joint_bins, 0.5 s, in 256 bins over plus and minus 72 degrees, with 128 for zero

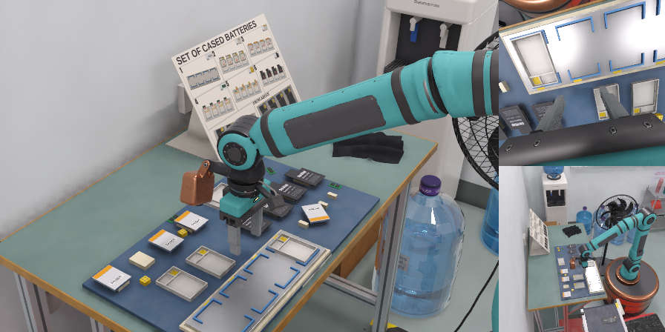R joints -8 -1 120 0 62 9, 586 74 68, -1 0 -100, 2 100 0, 63. Camera 34 904 863, 47 -71 -53, -84 -55 0

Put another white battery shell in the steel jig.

123 137 120 128 127 133 147
